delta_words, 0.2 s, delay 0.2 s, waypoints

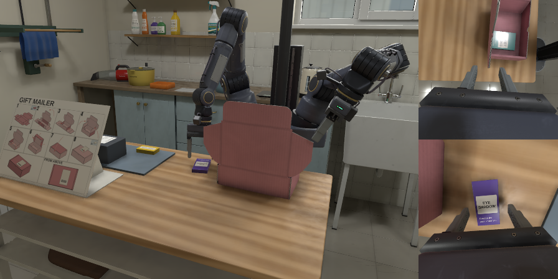R -25 452 1158, -3 99 -17, -99 -1 13, 82. L 312 271 869, -40 89 22, 43 -3 90, 45. Base. Camera 498, 0 32 95, 100 -1 0

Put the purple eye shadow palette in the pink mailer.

R left 1 down 32 near 6 tipaway 0 L away 1 tipaway 0 B500500500
